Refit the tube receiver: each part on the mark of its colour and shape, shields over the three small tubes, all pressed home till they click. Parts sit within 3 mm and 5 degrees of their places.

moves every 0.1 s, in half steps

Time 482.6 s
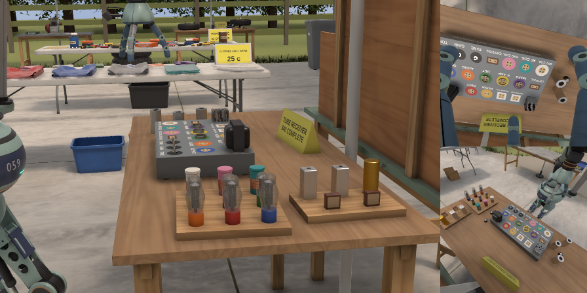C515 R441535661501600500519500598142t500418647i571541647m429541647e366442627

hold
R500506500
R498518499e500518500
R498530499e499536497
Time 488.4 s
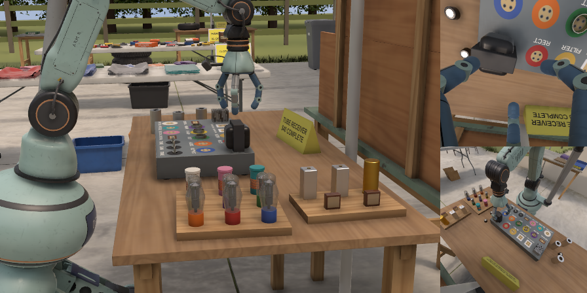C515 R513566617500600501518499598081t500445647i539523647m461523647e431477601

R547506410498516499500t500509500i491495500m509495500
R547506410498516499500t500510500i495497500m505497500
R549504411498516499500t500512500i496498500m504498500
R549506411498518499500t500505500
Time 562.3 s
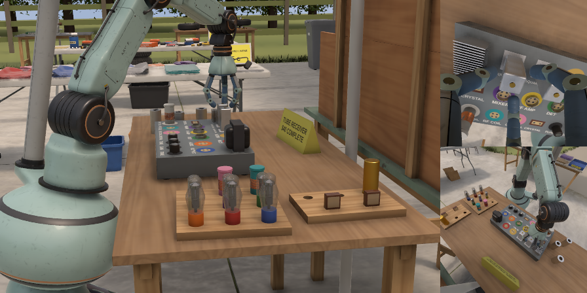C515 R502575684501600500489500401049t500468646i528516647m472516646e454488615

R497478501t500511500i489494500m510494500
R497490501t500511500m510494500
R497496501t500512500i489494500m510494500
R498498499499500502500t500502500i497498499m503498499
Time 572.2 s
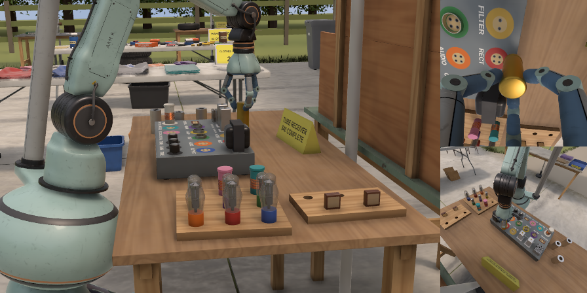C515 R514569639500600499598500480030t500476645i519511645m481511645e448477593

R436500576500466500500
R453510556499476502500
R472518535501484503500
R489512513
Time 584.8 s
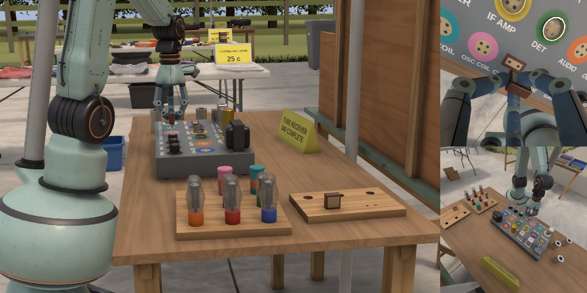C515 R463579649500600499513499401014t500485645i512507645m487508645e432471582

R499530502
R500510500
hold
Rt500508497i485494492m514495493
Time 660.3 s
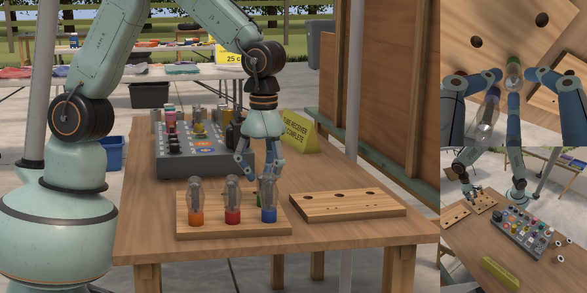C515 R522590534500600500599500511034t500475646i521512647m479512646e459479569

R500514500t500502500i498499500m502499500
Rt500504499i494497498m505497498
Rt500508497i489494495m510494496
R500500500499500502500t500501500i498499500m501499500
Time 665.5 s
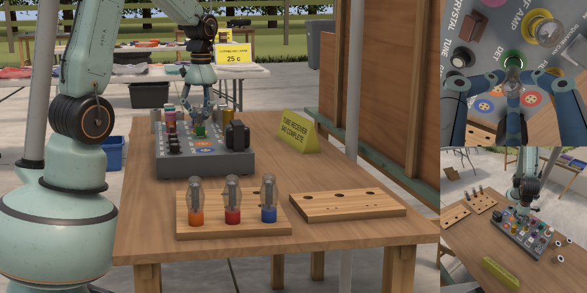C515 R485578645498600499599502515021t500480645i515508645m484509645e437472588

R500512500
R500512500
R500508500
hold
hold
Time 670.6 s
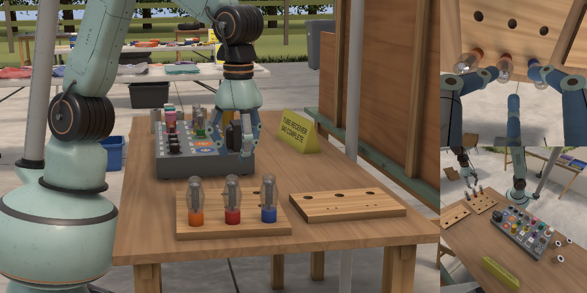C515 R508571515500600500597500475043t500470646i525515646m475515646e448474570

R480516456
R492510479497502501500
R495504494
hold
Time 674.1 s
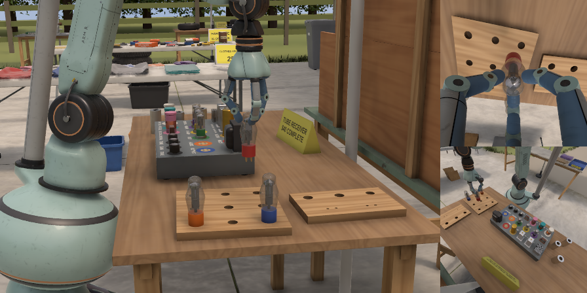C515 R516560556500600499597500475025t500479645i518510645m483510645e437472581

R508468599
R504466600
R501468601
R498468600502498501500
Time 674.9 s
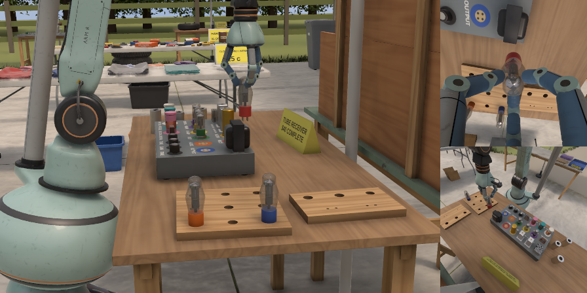C515 R515546600500600499597500477025t500479645i518510645m483510645e431471582

R483478600500498500500
R479492600
R477508600
R478532588
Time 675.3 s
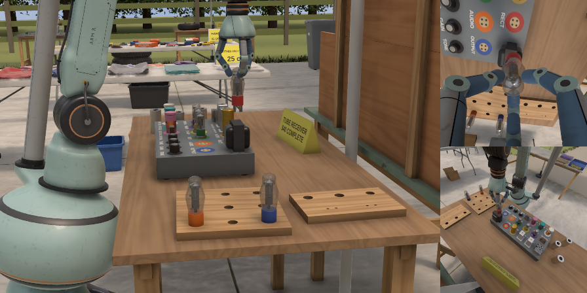C515 R511544621500600499597500477025t500479645i518510645m483510645e434471583

R480558569
R485580548i487492493
R491588529502498501500
R496576513
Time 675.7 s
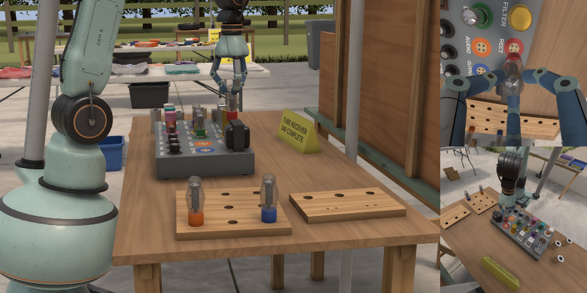C515 R508559633500600499598500478025t500479645i518510645m483510645e438473587

R499554504
R500528500
R500508500
hold
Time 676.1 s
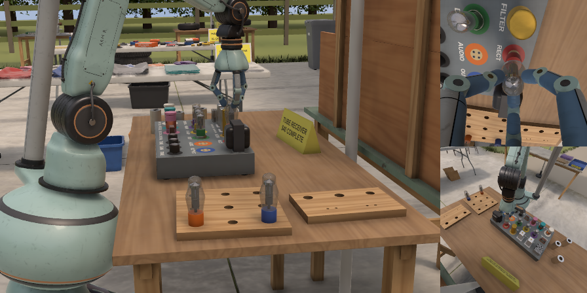C515 R508567634500600500598500478025t500479645i518510645m483510645e440473588

hold
R500502500
R501506498503500499500
R501508496
R501508496502502501500
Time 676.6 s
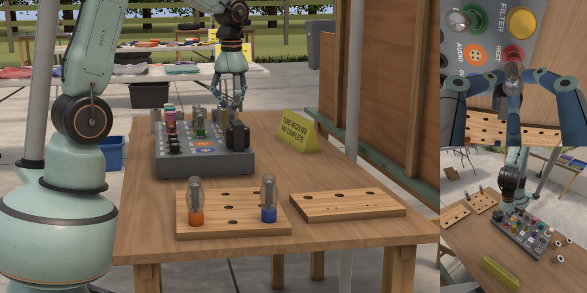C515 R508568633500600501598500478025t500479645i518510645m483510645e440473588

R500508500
R500510500502500501500
R500510500
R500510500
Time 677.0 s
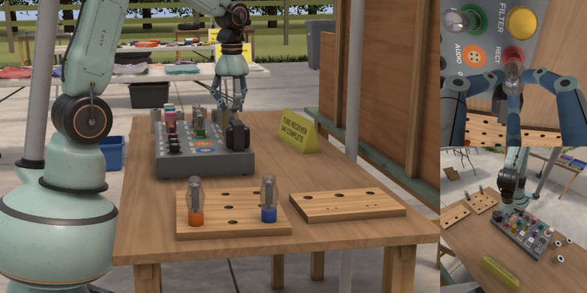C515 R508570633500600502597501478025t500479645i518510645m483510645e441473588

R500510500
R500510500
R500508500
R500508500
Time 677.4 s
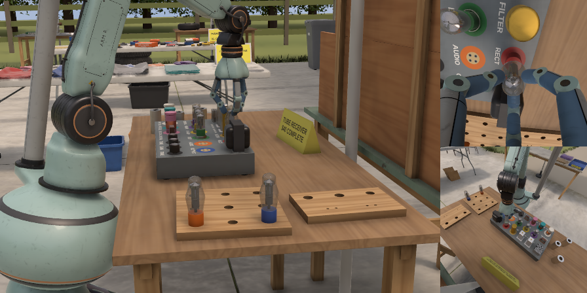C515 R508572633500600502598501478025t500479645i518510645m483510645e441474588

R500506500
hold
hold
R500510500t500517491i478487486m521487487
R500516500t500526485i469482476m530482477
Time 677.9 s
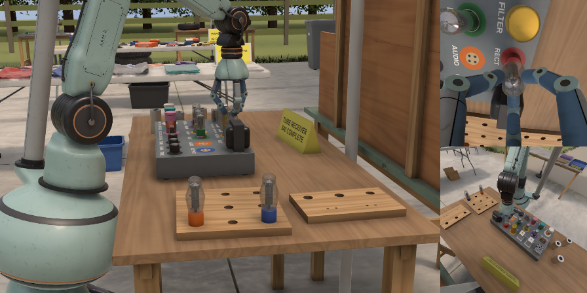C515 R508573633500600502598500478024t500479645i517509645m483509645e441474588

R500520500i468482476m531482477
R500524500
R500528500m532482477
R500532500
R500532500
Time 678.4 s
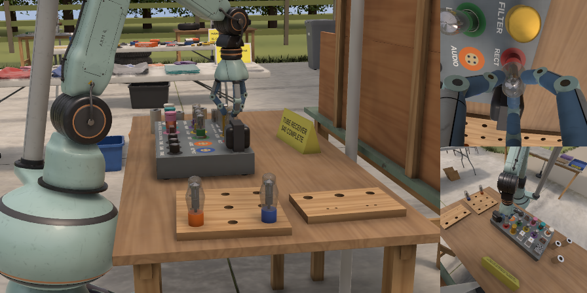C515 R508573633500600502597500478024t500480644i517509644m483509644e442474589

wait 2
R500518500t500513494i483490491m518490491
R500504500t500501500i499500500m501500500
R502502501t500498500i501501500m499501500
R500502500t500497500i503502500m497502500
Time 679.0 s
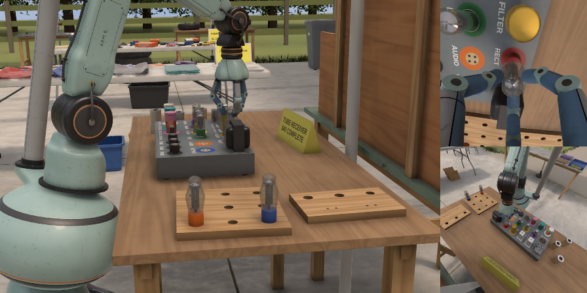C515 R508573633500600502598501478028t500477645i519510644m482510645e442474589

R500498500t500494500i506504500m494504500
R500490500t500492501i508505501m492505501
R501472496t500494502i506504502m493504502
R502456488t500498502i503502502m497502502
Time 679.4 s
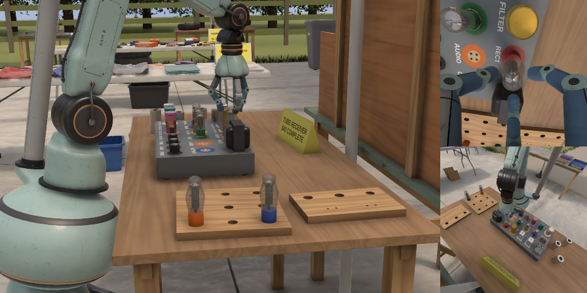C515 R508569632500600502598501478044t500469646i526515646m474515646e441473588

R506454462
R508462435
R511474413
R511486401
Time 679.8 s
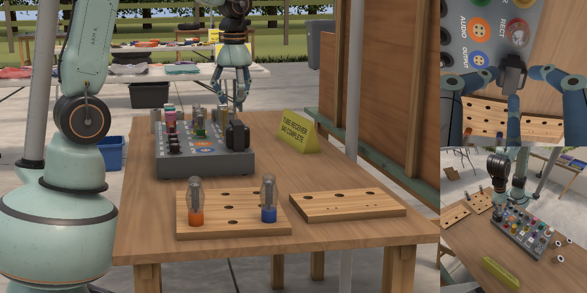C515 R510561617500600502598501478044t500470647i526515647m474515647e435471584

R509496394
R506504395
R502508396
R500510395
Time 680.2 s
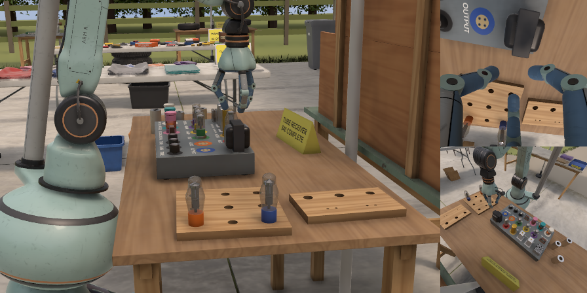C515 R510562594500600502598501478044t500470647i526515647m474515647e430470582

R496508394
R492508393
R487510395
R485510396
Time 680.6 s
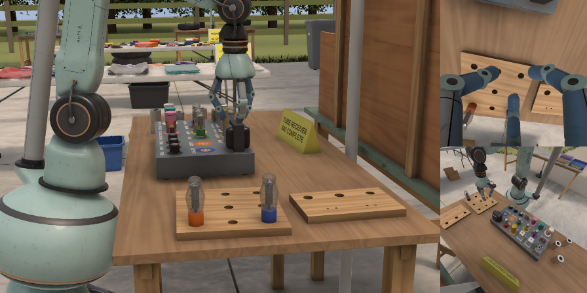C515 R508564571500600502598501478044t500470647i526515647m474515647e428470583

R481510395
R478510397
R476512398
R473512395
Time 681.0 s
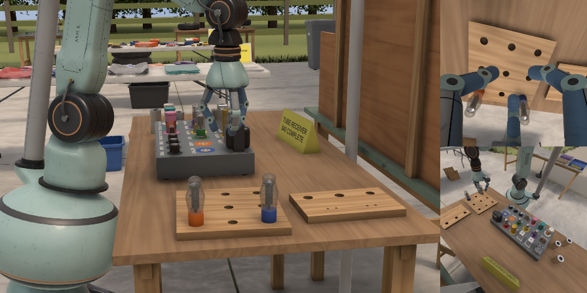C515 R503566549500600502598500478044t500470647i526515647m474515647e430470583

R470510396
R465510399
R461512399498500499500
R458514401
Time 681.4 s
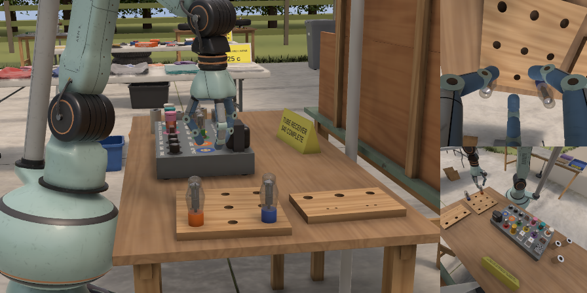C515 R495568527501600502598500478044t500470647i526515647m474515647e434471580

R457518404
R458520413
R468524435
R478526457
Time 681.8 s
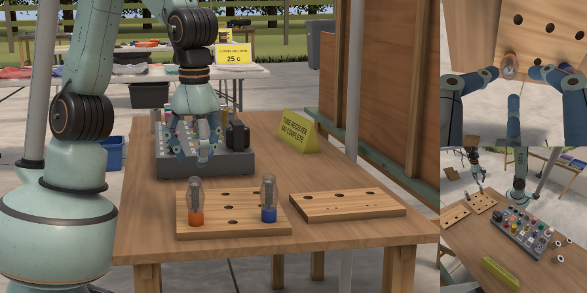C515 R487572511500600501598500478044t500470647i526515647m474515647e439472574

R490516480
hold
R500500500
hold
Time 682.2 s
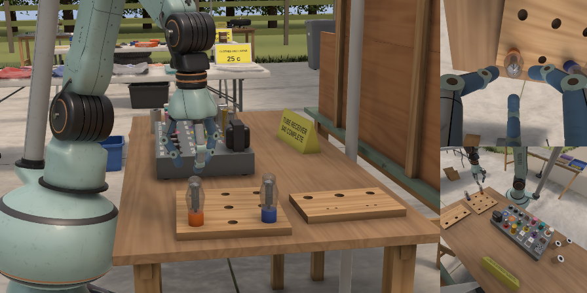C515 R486574510500600501598500478044t500470647i526515647m474515647e440472572

R501504498
R501514498498500499500
R501526498t500506500i496498500m504497500
R500532500497500501500
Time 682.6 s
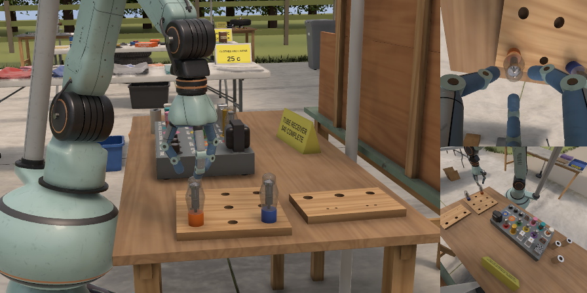C515 R486577509500600500598500478040t500473647i525514647m476514647e441472571

R502534501t500506500i496498500m505497500
R500534500t500501500i499500500m501500500
R500528500t500505498i494497498m506497498
R500518500t500501500i497499500m502499500
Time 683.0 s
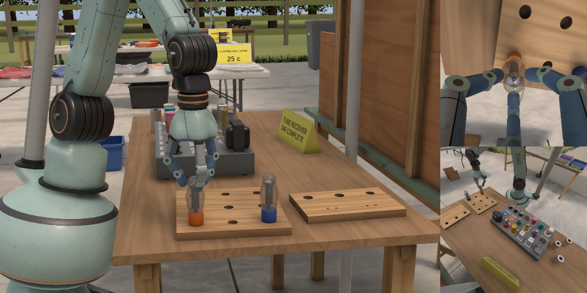C515 R486584509500600499598500478030t500478646i521512646m480511646e444473569

Rt500505498i495497498m506497498
Rt500508497i492495496m509495496
Rt500506498i494497497m506497497
Rt500506498i492495497m507496497
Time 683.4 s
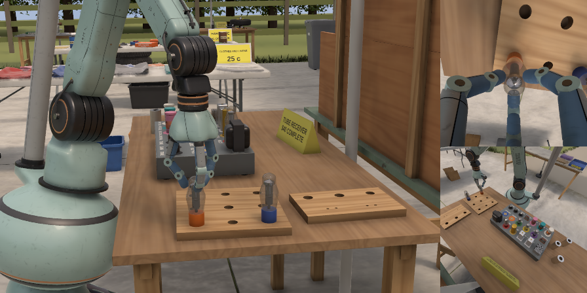C515 R486584509500600499598500478026t500480646i519511645m482510645e444473569

Rt500507497i492495496m508495496
Ri491494496m509495496
hold
Rt500508497
Ri490494496m510494496
R500496500i490494495m510494495
R500482500i490493495
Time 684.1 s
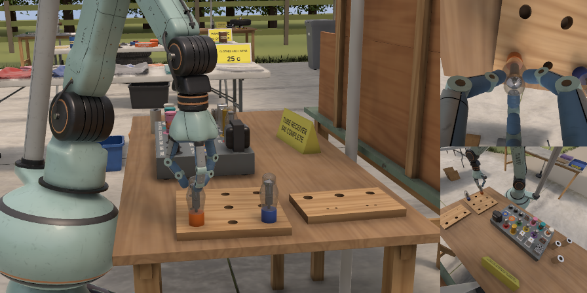C515 R486584509500600499598500478025t500480646i519511645m483510645e444473569

R501466503t500509496i489493495m511494495
R517458514
R535456530
R554458549
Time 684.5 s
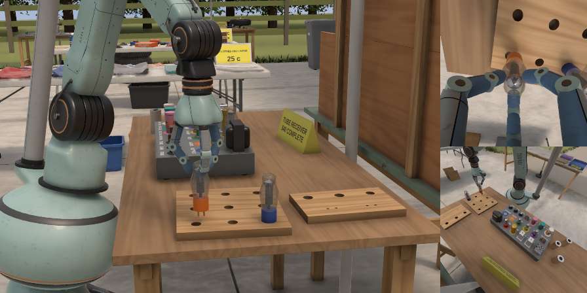C515 R490576512500600499598500478025t500480646i519511645m483510645e441472573

R566462563t500511495i487492493m513493493
R569466572
R568468576502498501500
R566470582m512493494
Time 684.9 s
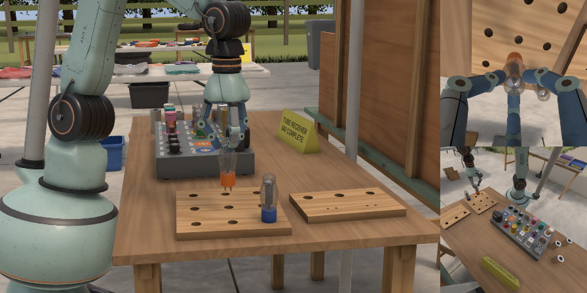C515 R505568528499600499598501479025t500480645i519511645m483510645e441472576

R560472582
R554472587501498498500
R549472591
R541472597
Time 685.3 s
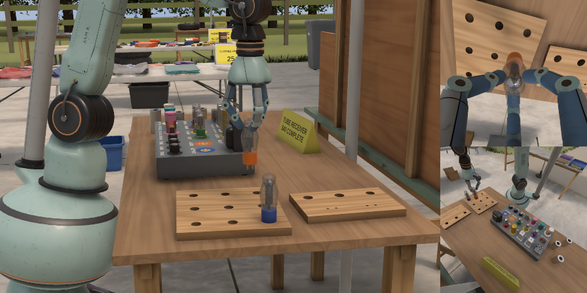C515 R517562546500600498598500480025t500480645i519511645m483510645e441472579

R531472600
R520472603
R510472602502498501500
R497472602
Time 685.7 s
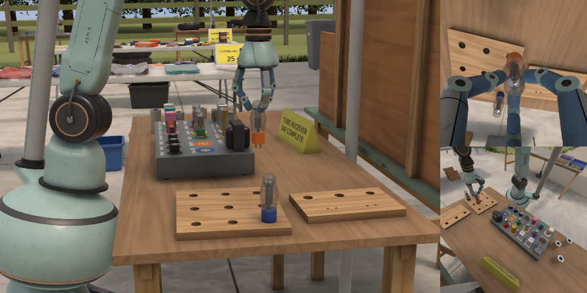C515 R522556568500600499598500480025t500480645i519511645m483510645e438472581

R486472603
R475472599
R465472598
R456472593500498500500
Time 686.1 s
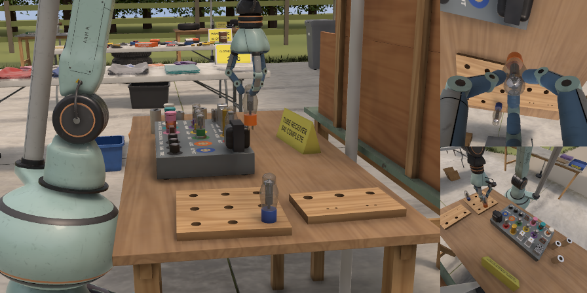C515 R517550590500600499598500480025t500480645i519511645m483510645e432471582

R448472591
R443474587
R435480584
R431492579502498501500
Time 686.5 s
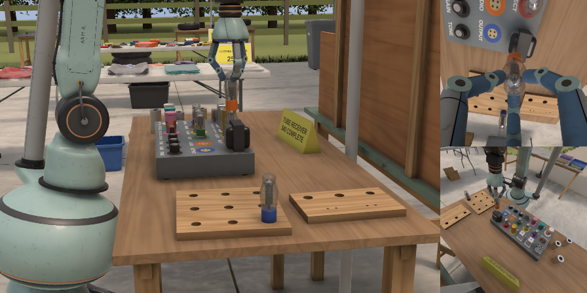C515 R505544610500600498598499481025t500480645i519511645m483510645e424469579

R430508574
R433534565
R444558551
R459578535
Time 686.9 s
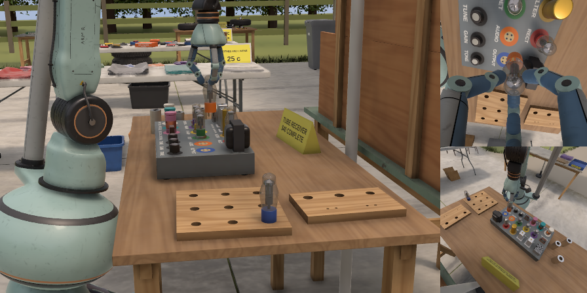C515 R491550624500600498598499482025t500480645i519511645m483510645e422469575

R472590523
R486578510
R494558505
R498530499
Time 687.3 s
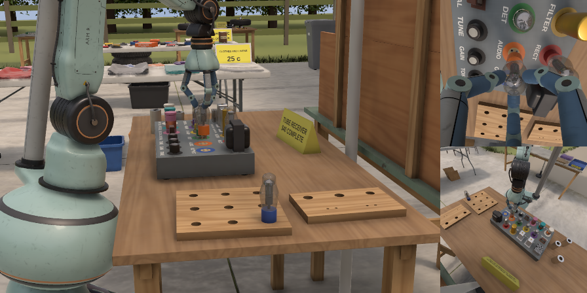C515 R487567627500600499598500482025t500480645i519511645m483510645e426469577

hold
hold
hold
hold
R499500502502500501500
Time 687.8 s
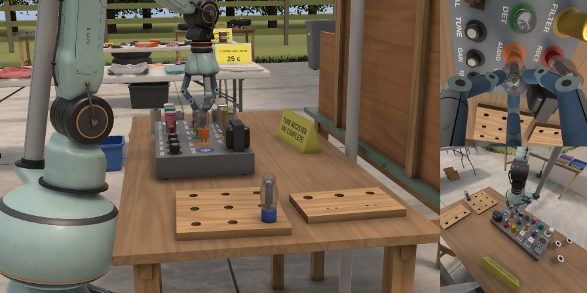C515 R487568627500600499598500482025t500480645i519511645m483510645e426469577

hold
R499502502501500503500
R501504503
R502506501
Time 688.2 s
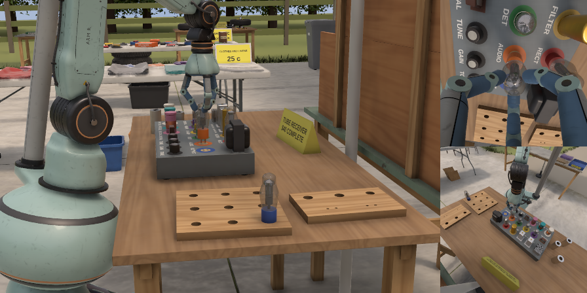C515 R487568627498600500598502482025t500480645i519511645m483510645e426470578

R500508500
R498510499
R500510500
R500508500
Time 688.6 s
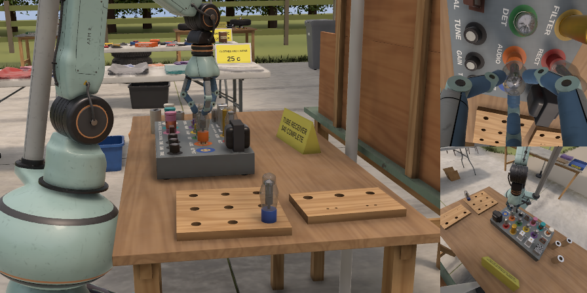C515 R487570627498600500598502482025t500480645i519511645m483510645e427470578

R500508500
R500510500
R500510500
hold
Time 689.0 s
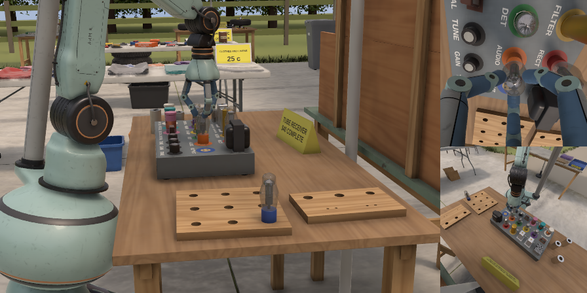C515 R487572627498600500598502482025t500480645i518511645m483510645e427470579

hold
R500508500t500518491i478487487m520487488
R500514500t500526484i469482477m530482478
R500518500t500527483m531482477
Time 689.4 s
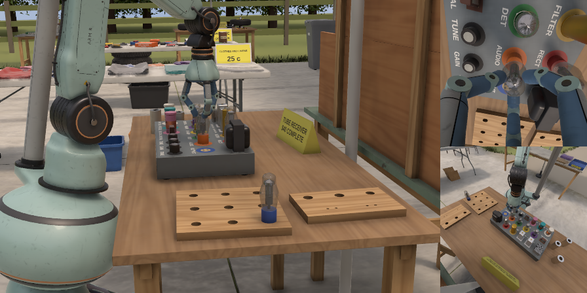C515 R487572627499600500598501482024t500481645i518511645m483510645e428470579

R500522500t500526484i469481477
R502526501i469482477m531482476
R502530501m531482477
R502530501
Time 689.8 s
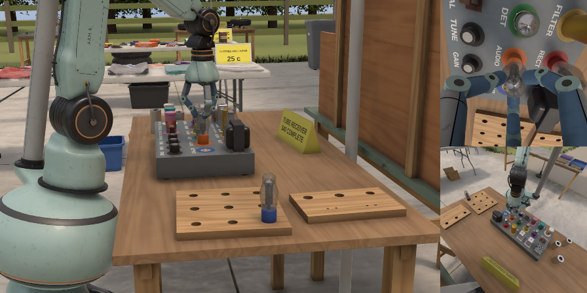C515 R487573627499600501598501482023t500481644i518510643m483509644e428470579

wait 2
R502514501t500514494i483490491m517490491
R500502500t500501500i499500500m501500500
R500500500t500498500i501501500m499501500
R500500500t500496500i503502500m497502500
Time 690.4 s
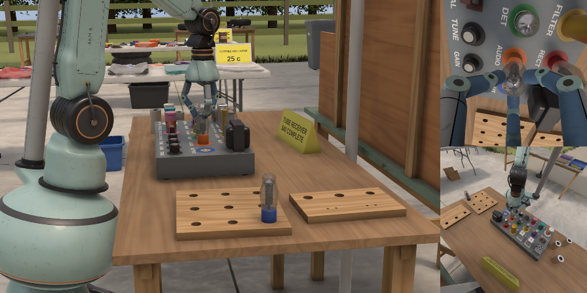C515 R487573627498600500598502482027t500479645i519511644m482510644e427470579

R502496501t500496500i503502500m497502500
R502488501
R503470497m497502500
R507456492t500498501i502501501m497502501
